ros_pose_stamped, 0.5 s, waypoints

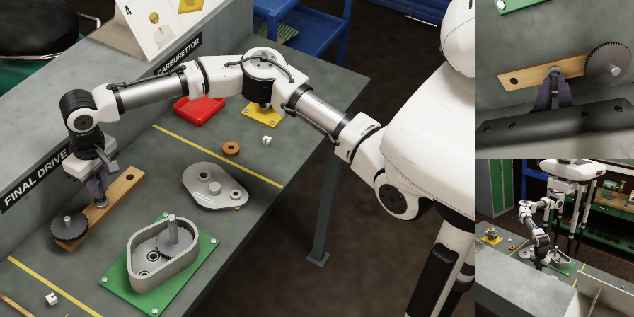R 794 287 919, 0 0 -100, -12 99 0, 12. Base. Camera 11 752 1919, 45 -53 -72, -76 -65 0
pose: {position: {x: 0.7939, y: 0.2868, z: 0.9190}, orientation: {x: 0.060, y: -0.998, z: -0.001, w: 0.001}}
gripper: {position: 0.0118}
base: {forward: 0.0000, left: 0.0000, turn_left: 0.000}

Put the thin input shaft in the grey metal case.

pose: {position: {x: 0.7884, y: 0.2886, z: 0.9480}, orientation: {x: 0.060, y: -0.998, z: -0.001, w: 0.001}}
gripper: {position: 0.0000}
base: {forward: -0.0001, left: 0.0000, turn_left: 0.000}
